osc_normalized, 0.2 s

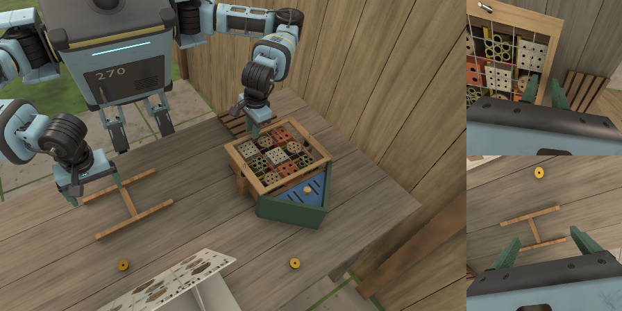R 528 -183 987, 0 0 -100, 5 -100 0, 99. L 467 297 944, 1 0 -100, -100 -8 -1, 26. Base. Camera 1045 -68 1651, -56 29 -77, 43 90 2

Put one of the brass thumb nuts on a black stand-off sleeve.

[0.183, -0.011, -0.195, 0.000, 0.000, 0.186, -0.58, -0.051, -0.066, 0.189, 0.007, -0.001, 0.000, 0.52, 0.000, 0.000, 0.000]
